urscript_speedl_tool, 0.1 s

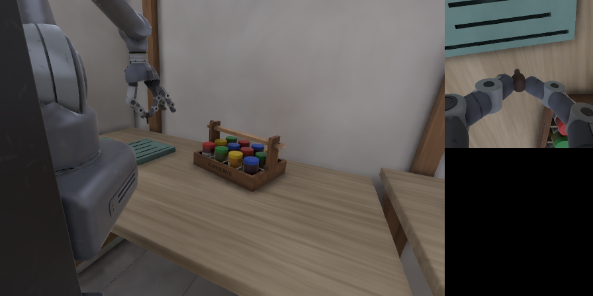R -280 159 835, 6 100 8, 67 -10 74, 10, tips 0 -17 175, 30 94 176, 0 16 178, -30 98 175. Base. Camera 364, 2 33 94, 100 -5 0

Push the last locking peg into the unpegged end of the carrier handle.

speedl(in_tool([-0.217, 0.100, -0.015, 0.00, 0.00, 0.00]), a=5)
rq_move(255)
set_thumb([0.000, 0.000, 0.000])
set_index([0.000, 0.000, 0.000])
set_middle([0.000, 0.000, 0.000])
set_ring([0.000, 0.000, 0.000])
set_base([0.000, 0.000, 0.00])
